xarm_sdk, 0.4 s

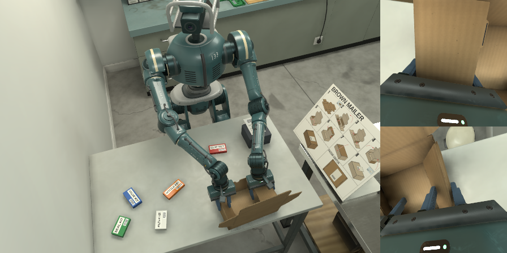R 667 -76 61, 29 2 -96, 1 -100 -2, 35. L 645 117 24, 27 12 -95, -6 -99 -14, 85. Base. Camera 1217 -277 1284, -64 11 -76, 25 96 -8
right.set_servo_cartesian([667.1, -76.2, 60.7, -178.8, -16.9, 0.4])
right.set_gripper_position(272)
left.set_servo_cartesian([644.7, 117.4, 23.7, -171.6, -15.2, -5.5])
left.set_gripper_position(659)
base.move(0.0, 0.0, 0.0)

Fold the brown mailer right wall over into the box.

right.set_servo_cartesian([661.3, -84.6, 44.9, -181.5, -13.1, 1.2])
right.set_gripper_position(201)
left.set_servo_cartesian([646.7, 117.3, 20.9, -171.4, -15.1, -5.5])
left.set_gripper_position(658)
base.move(-0.1, 0.1, 0.0)
